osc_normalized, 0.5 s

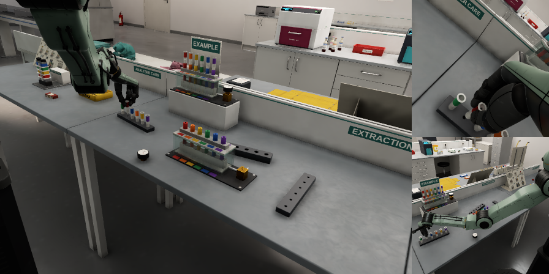R 513 614 88, 0 0 -100, 98 21 0, 4, tips 20 43 148, 31 66 150, 8 67 149, -13 49 77. Base. Camera -93 -591 587, 61 65 -45, 75 -66 5

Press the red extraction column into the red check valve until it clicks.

[0.012, -0.203, 0.485, 0.000, 0.000, 0.000, 1.00, 0.000, 0.000, 0.000, -0.003, -0.010, -0.001, 0.003, -0.007, -0.003, 0.000, 0.007, -0.033, 0.000, 0.000, 0.000]
